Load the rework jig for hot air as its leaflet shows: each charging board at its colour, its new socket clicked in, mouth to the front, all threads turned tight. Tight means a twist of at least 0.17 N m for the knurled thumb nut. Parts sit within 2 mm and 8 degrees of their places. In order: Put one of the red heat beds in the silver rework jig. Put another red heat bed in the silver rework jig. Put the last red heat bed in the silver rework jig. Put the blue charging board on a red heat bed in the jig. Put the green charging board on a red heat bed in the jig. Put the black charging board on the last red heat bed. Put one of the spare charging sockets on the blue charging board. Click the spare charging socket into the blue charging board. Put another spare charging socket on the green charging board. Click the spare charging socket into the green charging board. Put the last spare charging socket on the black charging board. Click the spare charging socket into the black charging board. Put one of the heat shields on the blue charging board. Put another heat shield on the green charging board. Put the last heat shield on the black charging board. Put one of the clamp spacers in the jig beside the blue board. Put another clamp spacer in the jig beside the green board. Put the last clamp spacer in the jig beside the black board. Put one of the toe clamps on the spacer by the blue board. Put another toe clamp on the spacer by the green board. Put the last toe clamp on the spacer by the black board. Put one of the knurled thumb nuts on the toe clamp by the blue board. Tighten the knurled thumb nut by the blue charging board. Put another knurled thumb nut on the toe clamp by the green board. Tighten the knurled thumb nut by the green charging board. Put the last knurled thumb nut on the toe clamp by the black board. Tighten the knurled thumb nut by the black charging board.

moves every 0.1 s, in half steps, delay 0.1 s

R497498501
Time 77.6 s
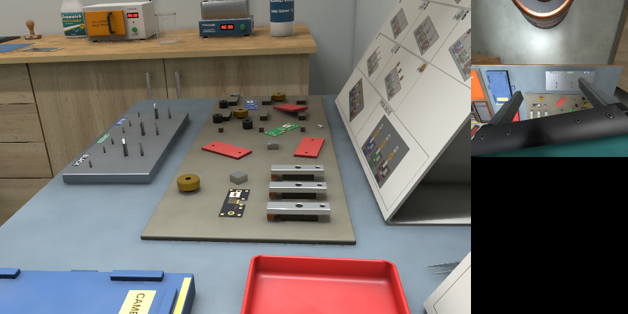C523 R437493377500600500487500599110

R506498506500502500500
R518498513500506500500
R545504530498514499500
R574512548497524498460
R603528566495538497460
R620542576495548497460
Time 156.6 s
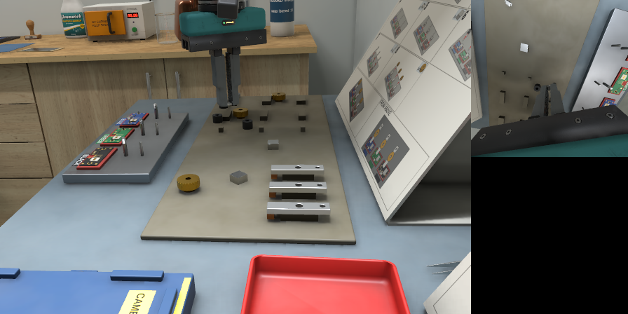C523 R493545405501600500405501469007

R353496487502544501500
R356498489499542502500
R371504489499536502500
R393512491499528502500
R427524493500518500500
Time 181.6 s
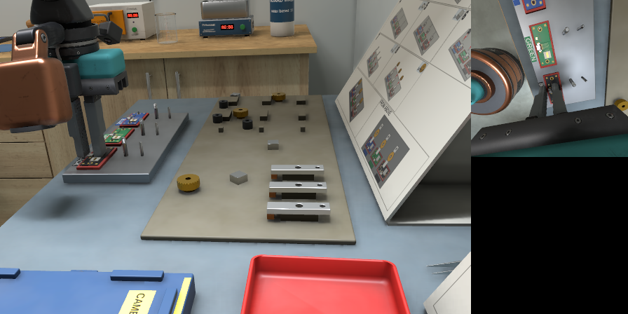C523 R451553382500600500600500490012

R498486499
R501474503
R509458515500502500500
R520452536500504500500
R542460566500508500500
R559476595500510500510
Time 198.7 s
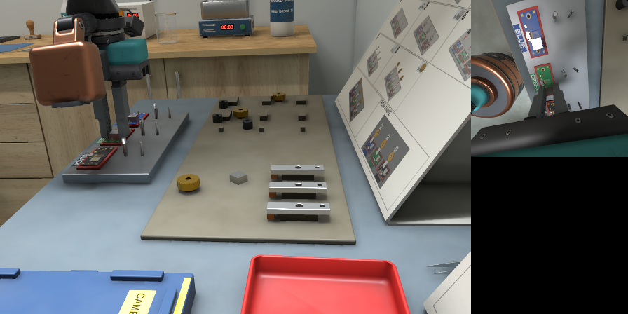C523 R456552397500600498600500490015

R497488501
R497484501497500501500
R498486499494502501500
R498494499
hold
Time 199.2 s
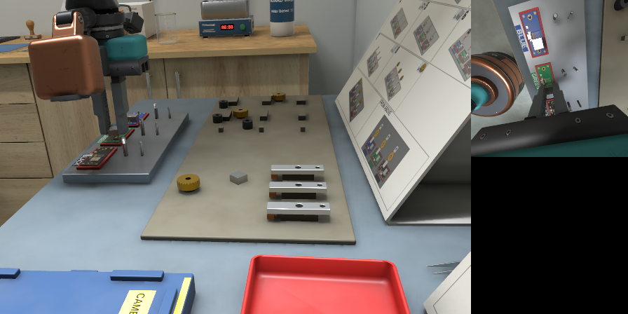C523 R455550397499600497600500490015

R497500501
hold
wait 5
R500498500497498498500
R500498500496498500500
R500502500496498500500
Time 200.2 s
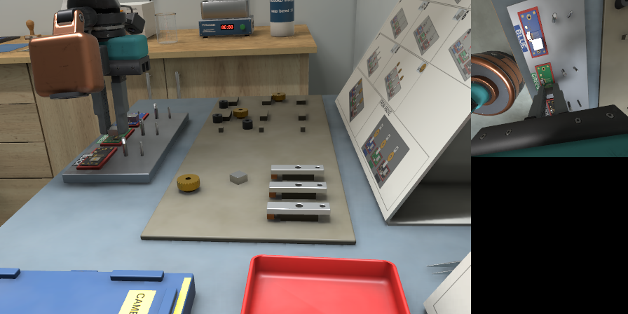C523 R455551397499600495599501489015

R498506499
R498510499
R498508499
R498504499
hold
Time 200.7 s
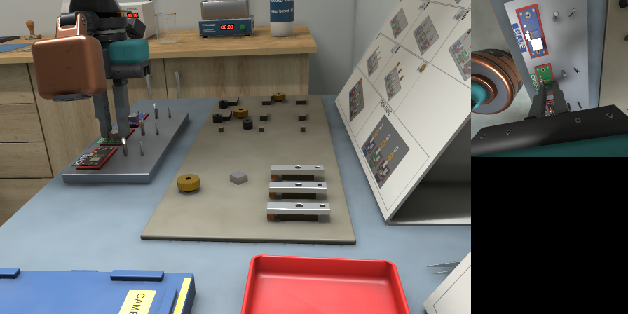C523 R456552397499600493600500490015

hold
R498492499
R503484499
R517478496
R536478494
R570486489503500499500
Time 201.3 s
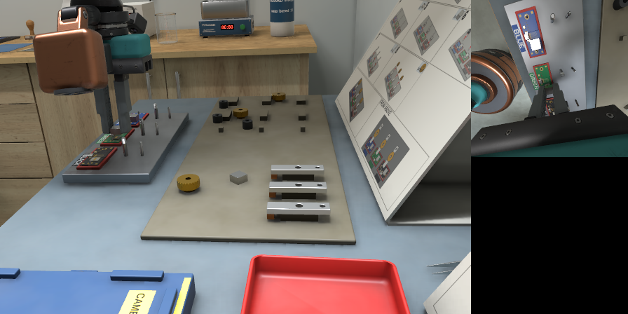C523 R457550397499600493600500490015

R601492485
R625496480506500499500
R637496479506500499500
R641496476506500499500
R641498476506500499500
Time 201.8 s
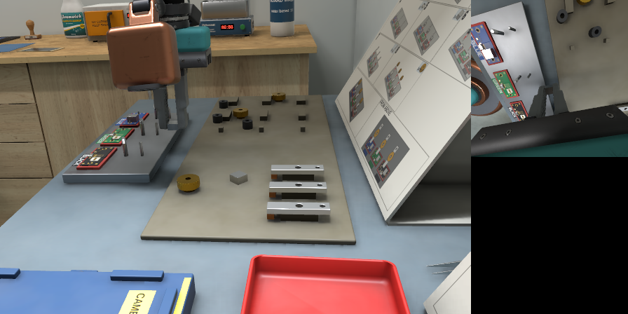C523 R480548394499600496600501490015

R637498479
R629500478504500498500
R604506484504500498500
R576514488
R542518493
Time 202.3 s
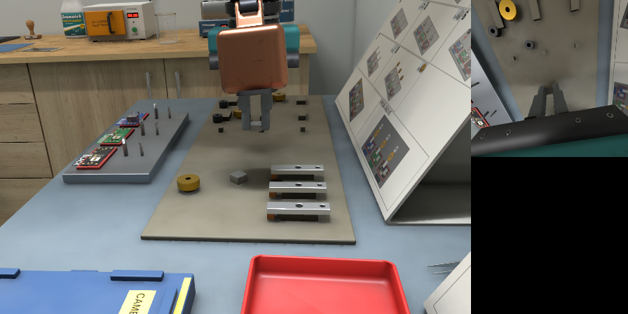C523 R507549390499600500600501491015

R518516497
hold
hold
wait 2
R497502501
R499504502
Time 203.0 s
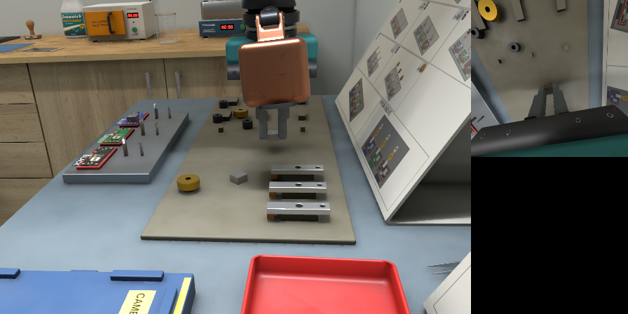C523 R511552389500600500600500491015

R499510502
R499512502
R497512501
R498508499
hold
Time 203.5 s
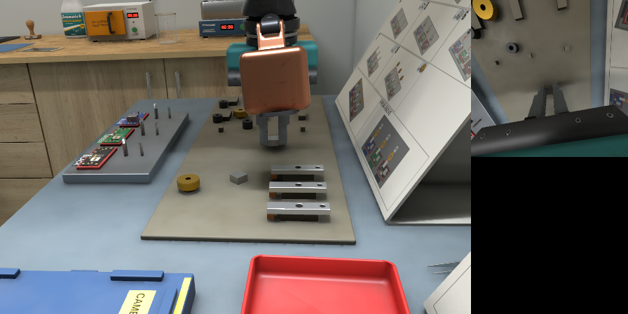C523 R511555389500600500600500491015

R498500499500500500510
R497498501500500500508
hold
hold
hold
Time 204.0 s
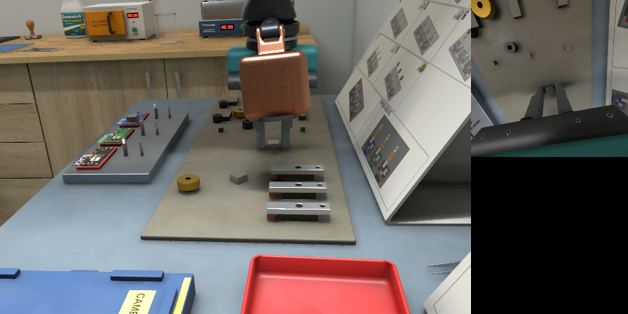C523 R511555389500600500600500491023

hold
R500490500
R498482499
R497476501
R497476501
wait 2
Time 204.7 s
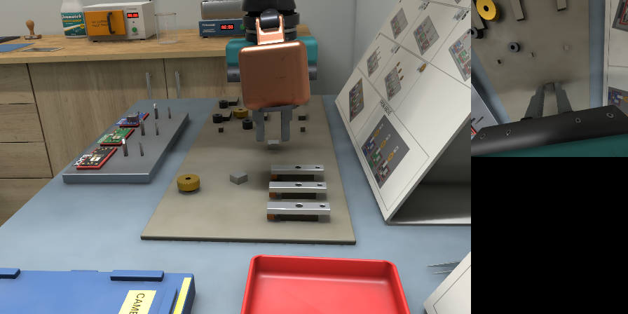C523 R511552389500600500600500491023

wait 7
R498500499
R498504499
R498510499
R499514502
R499514502
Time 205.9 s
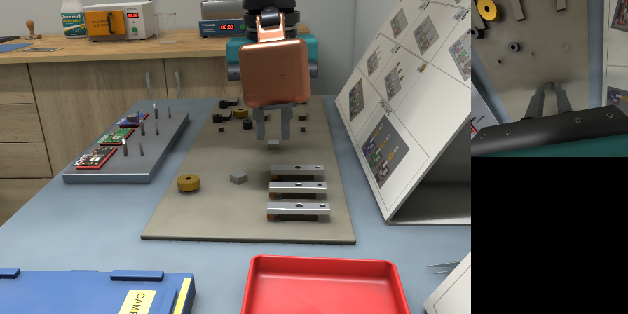C523 R511553389500600500600500491023

R499512502
hold
hold
hold
R497498501501500498497
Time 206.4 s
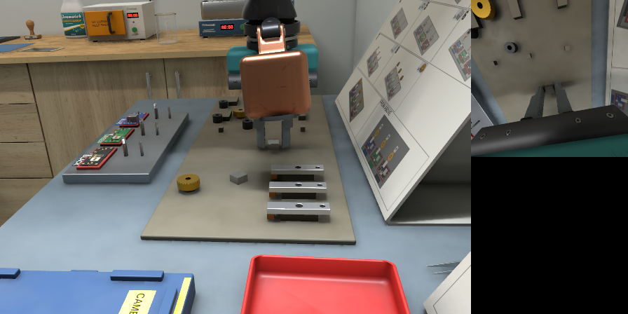C523 R511555389500600500600500491023

hold
R497496501500500500496
hold
R498496499500500500497
R498498499
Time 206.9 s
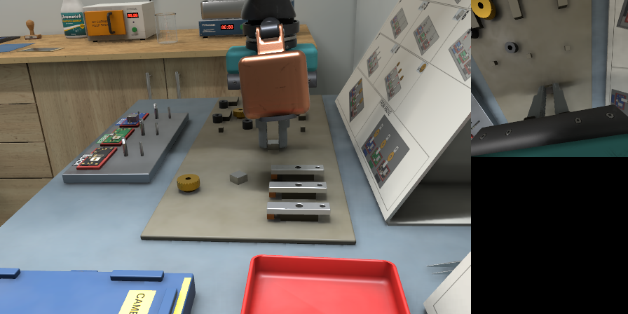C523 R511555389500600500600500491016

R498498499500500500497
hold
hold
hold
R494486501500500500506
R486472503
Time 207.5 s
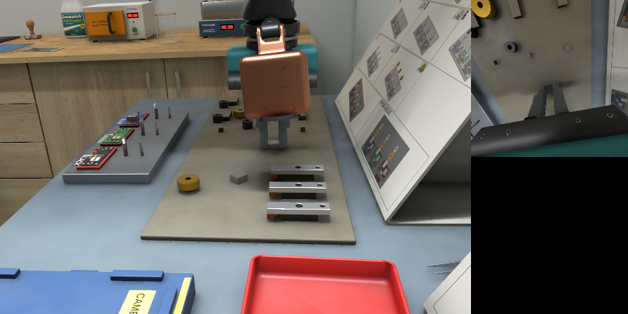C523 R511555389500600500600500491015

R458454507
R427446512
R388456518
R360472522
R344490524500502500500
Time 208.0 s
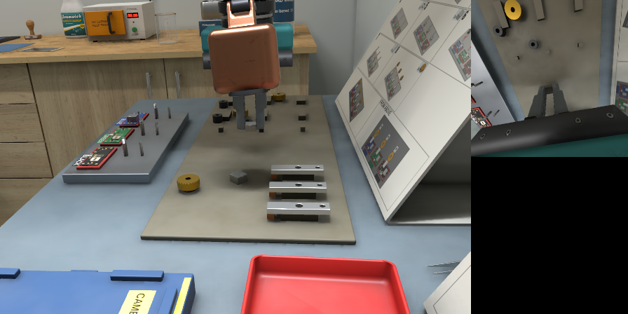C523 R501548390500600500600500491015

R340494524
R342498525
R347498523
R371504519
R401510516
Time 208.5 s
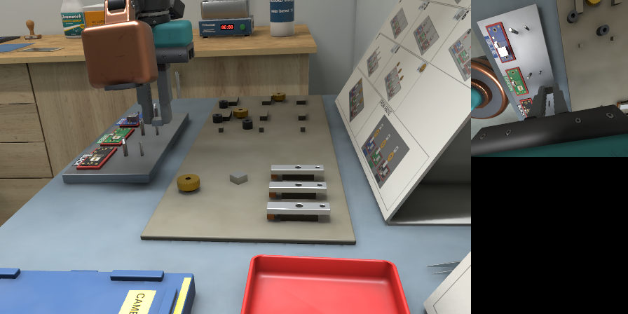C523 R469547395500600500599500489015

R441518508
R471518506
R490512501
hold
hold
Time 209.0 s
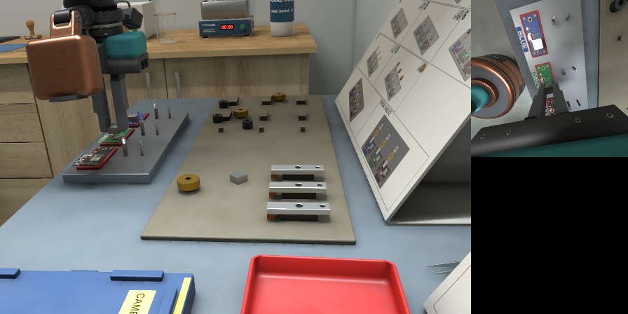C523 R456550397500600500599500490015

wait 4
R498498499499500502500
R498500499497500501500
R498504499
R497508501
R497510501
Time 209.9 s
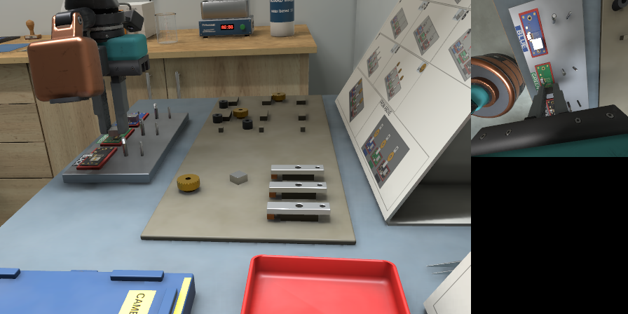C523 R456550397499600499599501490015

R499510502
hold
hold
R500496500
R498488499497500501500
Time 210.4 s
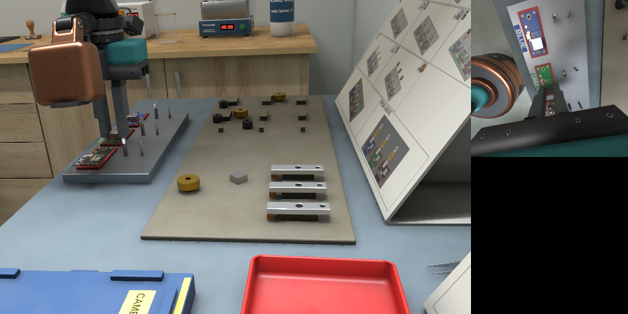C523 R455552397499600499599500490015

R498486499496500500500
R497486501493500500500
R497494501
hold
hold
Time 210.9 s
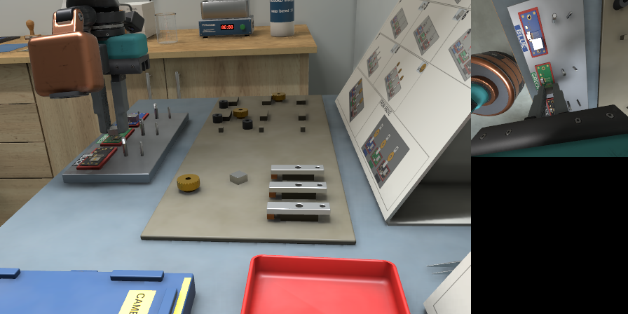C523 R455550397499600496599500490015

hold
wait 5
R500502500
R500506500500498500500
R499510502
R497510501
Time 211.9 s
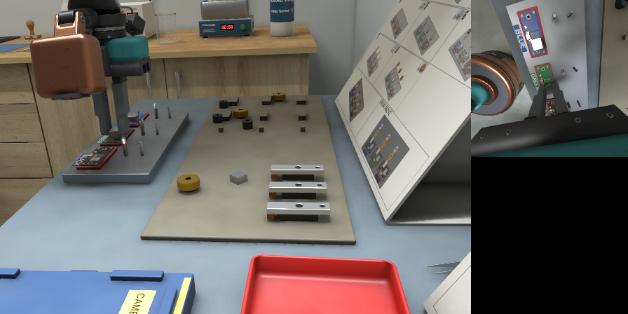C523 R456551397499600496600501490015

hold
hold
R498494499
R501484498
R517480496
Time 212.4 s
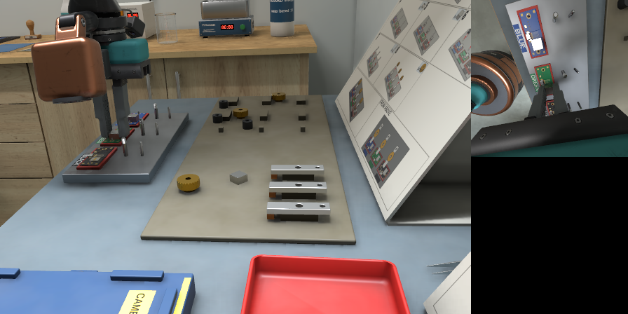C523 R456552397499600496600501490015

R536480494
R572488490503500499500
R601492485
R626494479503500499500
R637496476503500499500
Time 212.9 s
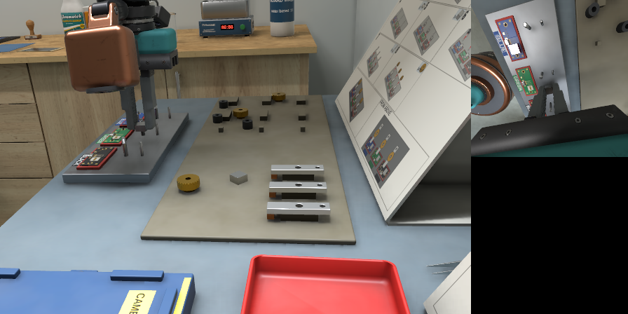C523 R468549396499600497600501491015

R641496476504500498500
R640498478504500498500
R637498479
R629500478504500498500
R604506484
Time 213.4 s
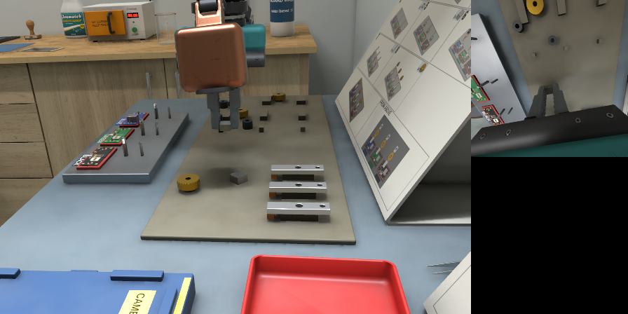C523 R498549391499600499600501491015

R576514488
R542516493
R518516497
hold
hold
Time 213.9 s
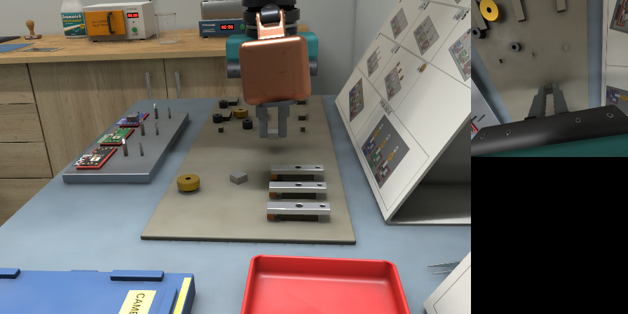C523 R511552389500600500600500491015

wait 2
R499502502
R499504502
R499510502
R498512499
R498512499
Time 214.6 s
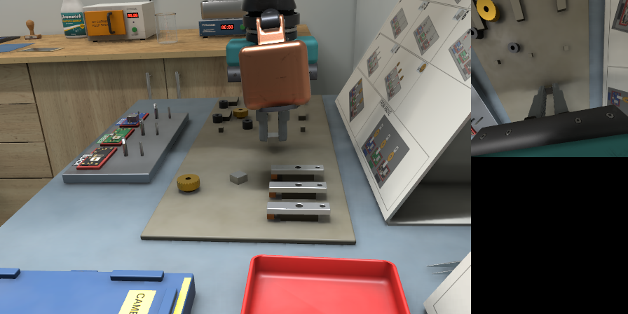C523 R511553389500600500600500491015

R498508499
hold
R497500501500500500510
R497498501500500500508
hold
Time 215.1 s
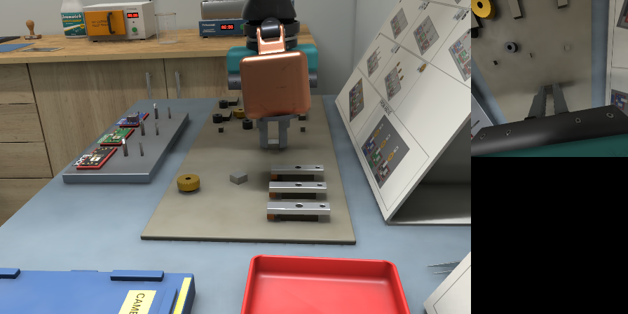C523 R511555389500600500600500491020

hold
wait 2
R499490502
R497482501
R497476501
R498476499
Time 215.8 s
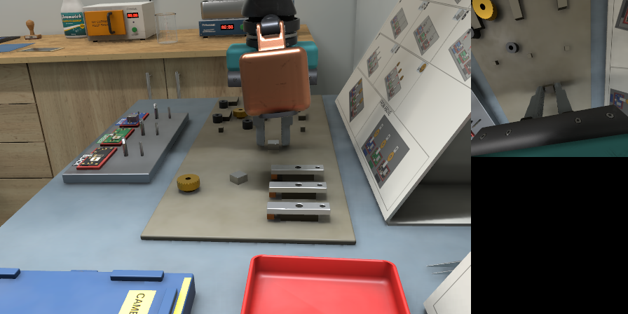C523 R511554389500600500600500491023

hold
hold
R497496501
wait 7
R500500500
R500506500
R500514500
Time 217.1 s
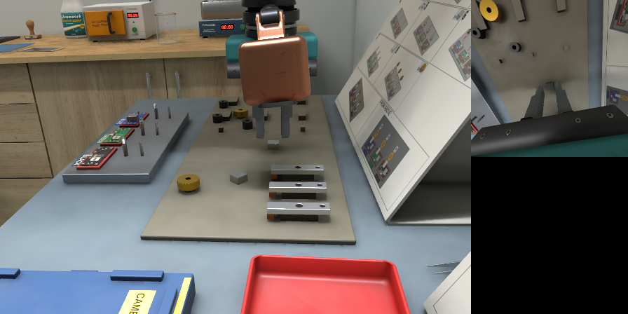C523 R511552389500600500600500491023

R497516501
R497516501
hold
hold
hold
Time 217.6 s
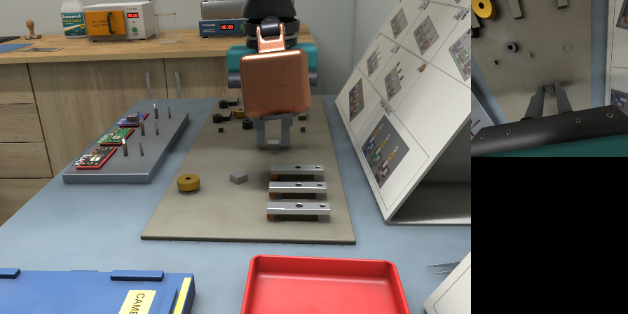C523 R511555389500600500600500491023

R497498501500500500497
hold
R497498501500500500496
hold
R500496500500500500497
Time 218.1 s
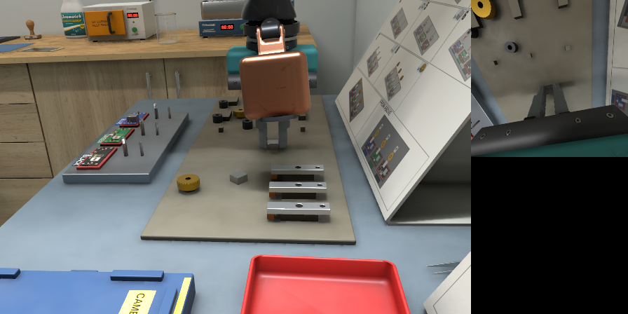C523 R511555389500600500600500491016

hold
R500496500500500500497
R497498501
hold
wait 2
R494484501500500500506
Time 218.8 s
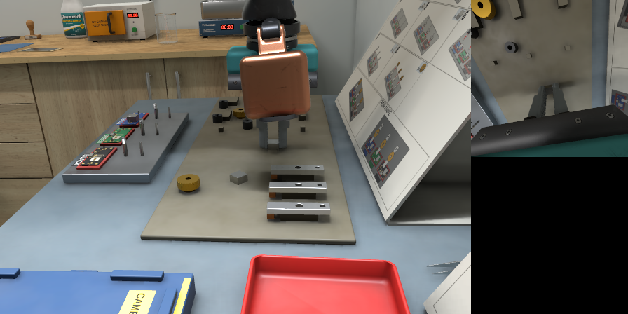C523 R511555389499600500600501491015

R485472502
R459454505
R427448512
R391456517
R362474523
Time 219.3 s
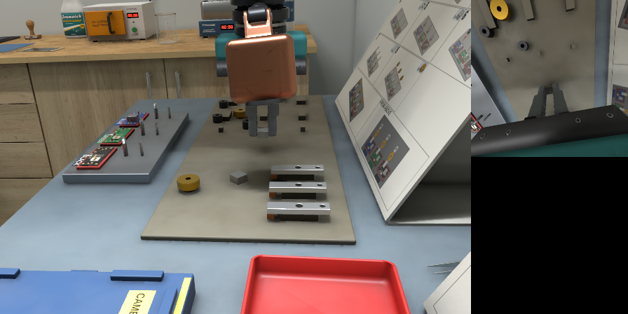C523 R506550390500600500600500491015

R344488524500502500500
R339494525
R341496526
R347500523
R371506519
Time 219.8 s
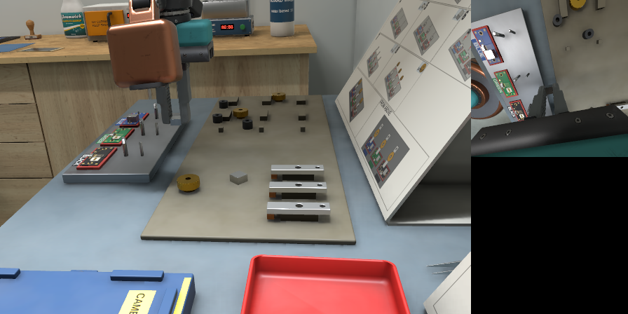C523 R475547394500600500599500490015

R402510515
R440516510501502503500
R471518506
hold
hold
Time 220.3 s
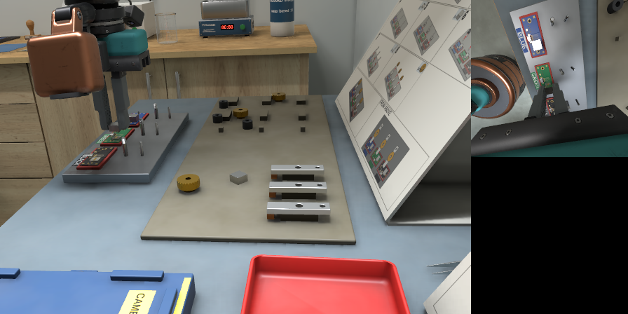C523 R456549397499600500599501489015

hold
R498498499
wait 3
R498502499
R498508499500498500500
R498512499
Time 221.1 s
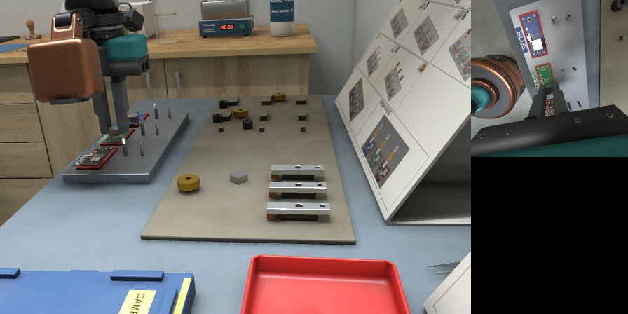C523 R456551397499600500599501489015

R498512499
hold
hold
R497496501
R497488501
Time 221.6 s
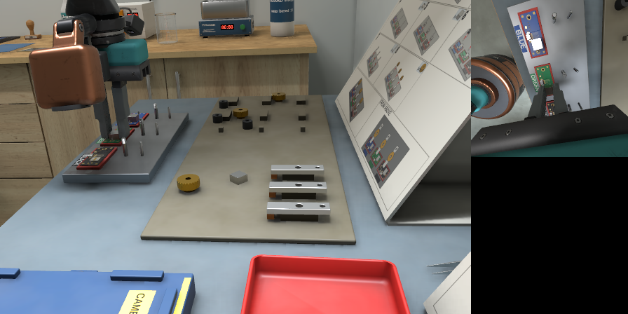C523 R456552397499600501599501490015

R497484501496500500500
R497486501493500500500
hold
R500500500
R498500499
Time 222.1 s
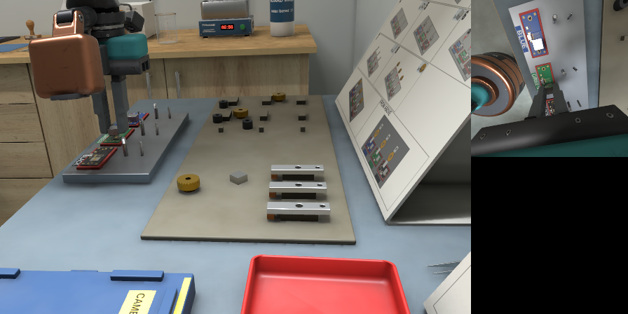C523 R455550398499600497599501490015

hold
hold
hold
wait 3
R499498502496500500500
hold
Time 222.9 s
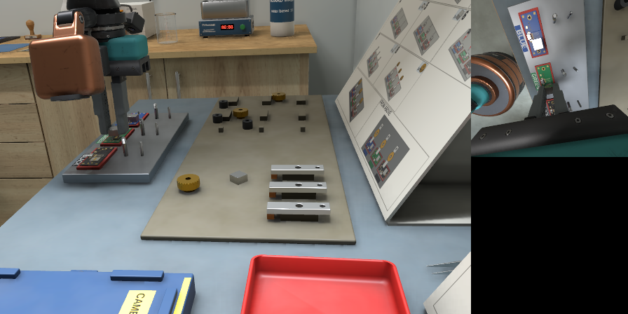C523 R455551397499600497599501490015

R499502502496500500500
R498506499
R498508499
R498508499
R498504499
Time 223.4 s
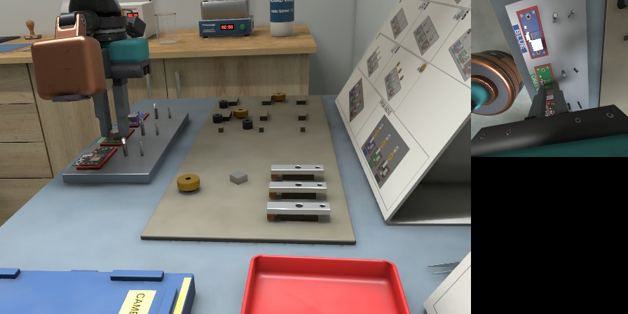C523 R456552398499600495599501490015

hold
hold
R498500499500500500510
R498500499498500499505
hold
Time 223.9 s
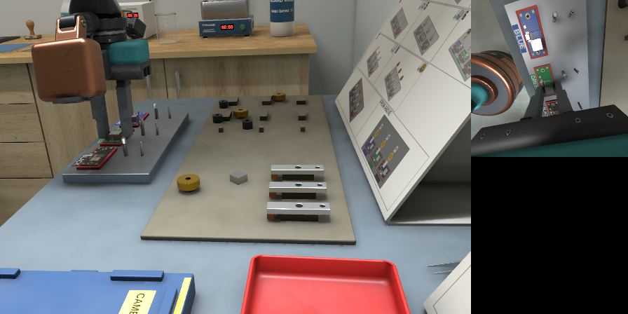C523 R456552398499600495599501490024

hold
R498502499500500500500
hold
hold
hold
hold
